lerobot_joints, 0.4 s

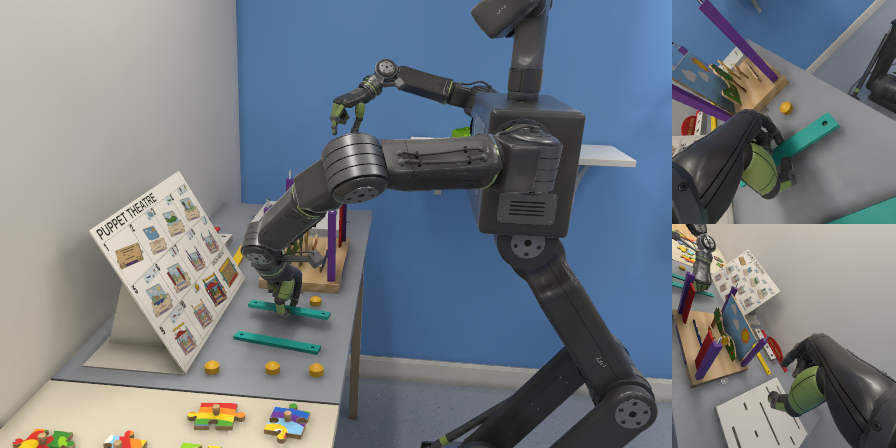R joints 96 95 -81 93 126 -65 -46, 422 -458 1100, 20 18 -96, 74 62 27, 26, tips 16 18 124, 15 75 126, 7 43 74, -10 41 66, -21 39 60. L joints 95 30 -134 80 -24 41 85, 472 121 817, 0 0 -100, 18 98 0, 9, tips 18 -29 106, 18 -64 108, 6 -44 64, -10 -41 57, -22 -41 52. Torso joints 428. Base. Camera 260 1255 1413, 10 -94 -32, -99 -11 2
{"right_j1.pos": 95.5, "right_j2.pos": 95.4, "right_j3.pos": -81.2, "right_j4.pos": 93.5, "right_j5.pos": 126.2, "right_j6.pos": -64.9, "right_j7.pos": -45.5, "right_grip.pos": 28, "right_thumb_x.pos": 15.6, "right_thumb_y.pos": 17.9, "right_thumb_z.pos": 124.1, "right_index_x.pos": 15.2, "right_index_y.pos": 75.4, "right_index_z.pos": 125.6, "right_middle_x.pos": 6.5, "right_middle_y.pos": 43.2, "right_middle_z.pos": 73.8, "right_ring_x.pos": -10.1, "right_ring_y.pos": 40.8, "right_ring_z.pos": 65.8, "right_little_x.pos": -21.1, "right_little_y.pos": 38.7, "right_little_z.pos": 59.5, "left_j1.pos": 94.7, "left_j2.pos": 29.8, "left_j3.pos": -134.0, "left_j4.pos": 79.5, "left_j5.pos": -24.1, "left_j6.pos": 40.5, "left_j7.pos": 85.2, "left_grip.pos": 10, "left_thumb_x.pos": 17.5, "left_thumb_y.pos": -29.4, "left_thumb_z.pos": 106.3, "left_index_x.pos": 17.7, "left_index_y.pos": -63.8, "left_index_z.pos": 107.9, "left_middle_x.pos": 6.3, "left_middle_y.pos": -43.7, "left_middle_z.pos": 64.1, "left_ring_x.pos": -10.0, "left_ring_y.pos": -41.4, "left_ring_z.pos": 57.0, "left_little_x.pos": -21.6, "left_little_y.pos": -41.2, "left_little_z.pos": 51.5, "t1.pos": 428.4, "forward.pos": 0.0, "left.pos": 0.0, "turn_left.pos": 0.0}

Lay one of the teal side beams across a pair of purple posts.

{"right_j1.pos": 95.4, "right_j2.pos": 95.5, "right_j3.pos": -81.4, "right_j4.pos": 93.5, "right_j5.pos": 126.4, "right_j6.pos": -64.6, "right_j7.pos": -45.8, "right_grip.pos": 27, "right_thumb_x.pos": 15.3, "right_thumb_y.pos": 17.5, "right_thumb_z.pos": 124.2, "right_index_x.pos": 15.2, "right_index_y.pos": 75.3, "right_index_z.pos": 125.6, "right_middle_x.pos": 5.8, "right_middle_y.pos": 43.4, "right_middle_z.pos": 73.3, "right_ring_x.pos": -10.1, "right_ring_y.pos": 40.8, "right_ring_z.pos": 65.6, "right_little_x.pos": -20.7, "right_little_y.pos": 38.8, "right_little_z.pos": 59.5, "left_j1.pos": 102.1, "left_j2.pos": 32.4, "left_j3.pos": -127.3, "left_j4.pos": 87.6, "left_j5.pos": -34.3, "left_j6.pos": 42.2, "left_j7.pos": 102.1, "left_grip.pos": 0, "left_thumb_x.pos": 17.8, "left_thumb_y.pos": -34.3, "left_thumb_z.pos": 104.1, "left_index_x.pos": 18.7, "left_index_y.pos": -55.8, "left_index_z.pos": 103.9, "left_middle_x.pos": 6.3, "left_middle_y.pos": -44.7, "left_middle_z.pos": 62.3, "left_ring_x.pos": -10.0, "left_ring_y.pos": -41.5, "left_ring_z.pos": 57.0, "left_little_x.pos": -21.6, "left_little_y.pos": -42.2, "left_little_z.pos": 50.6, "t1.pos": 430.1, "forward.pos": 0.0, "left.pos": -0.1, "turn_left.pos": 0.0}
